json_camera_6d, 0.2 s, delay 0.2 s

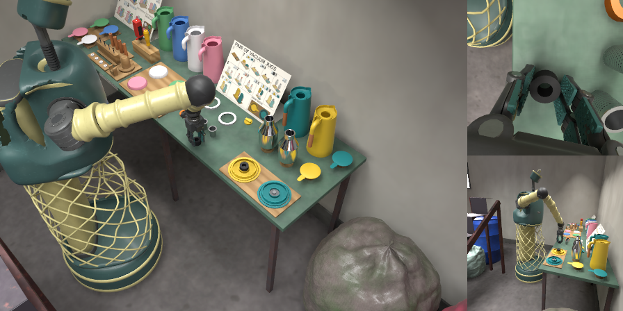R -187 -84 2264, 2 66 75, 84 -42 35, 42. Base. Camera 1665, -1 -66 -75
{"arm": {"position": [-0.187, -0.084, 2.264], "rotation": [-0.548, -0.620, 0.561, 0.836, -0.422, 0.351], "gripper": 0.042}, "base": [0.000, 0.000, 0.000]}

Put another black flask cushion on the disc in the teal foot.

{"arm": {"position": [-0.186, -0.092, 2.254], "rotation": [-0.541, -0.624, 0.564, 0.841, -0.416, 0.346], "gripper": 0.035}, "base": [0.000, 0.000, 0.000]}
